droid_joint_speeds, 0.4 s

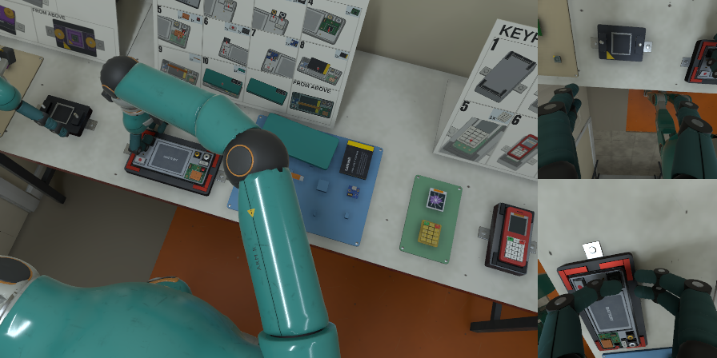R joints 136 6 -101 58 121 -73 82, 463 195 871, -1 2 -100, 99 -15 -1, 14, tips 0 -15 126, 12 17 130, -12 16 131. L joints 56 119 -20 118 -62 87 -58, 379 392 991, 1 -1 -100, 0 -100 1, 126, tips 0 75 145, 12 -74 147, -12 -74 147. Torso joints 392. Base. Camera 134 -175 1794, 31 10 -94, 29 -96 -1

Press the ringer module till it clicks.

[0.00, 0.00, 0.01, -0.01, 0.00, -0.01, 0.00, 0.84, 0.000, -0.008, 0.009, 0.000, 0.000, 0.000, 0.000, 0.000, 0.000, 0.00, 0.00, 0.00, 0.00, 0.00, 0.00, 0.00, 0.00, 0.000, 0.000, 0.000, 0.000, 0.000, 0.000, 0.000, 0.000, 0.000, -0.001, 0.000, 0.000, 0.000]
